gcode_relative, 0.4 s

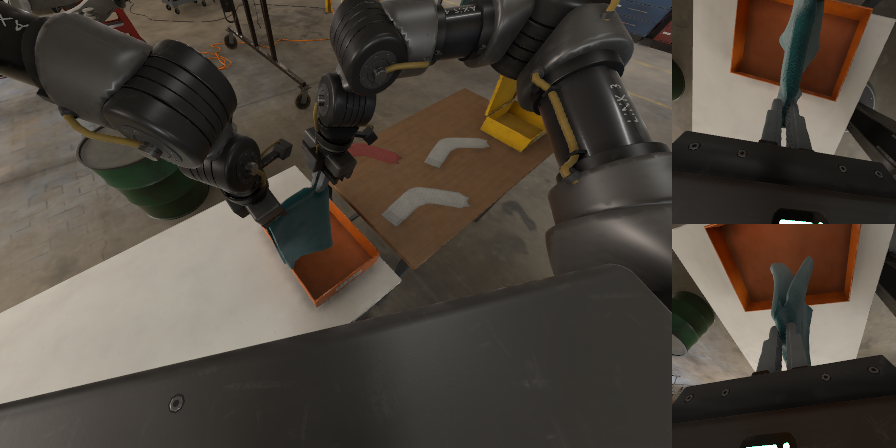R 478 -47 382, 10 25 -96, -88 -43 -20, 7. L 422 62 381, 27 -10 -96, -88 -44 -20, 7. Base. Head -12 58. Camera 122 -13 777, 52 -11 -85, -21 -98 0

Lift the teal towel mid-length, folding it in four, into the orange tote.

T1 G91 G1 X0.5 Y-1.3 Z0.0 A0.0 B0.0 C0.0 S4.5
T2 G91 G1 X0.7 Y-0.7 Z0.1 A0.0 B0.0 C0.0 S4.5
M100 (base) 34.7 0.8 2.6
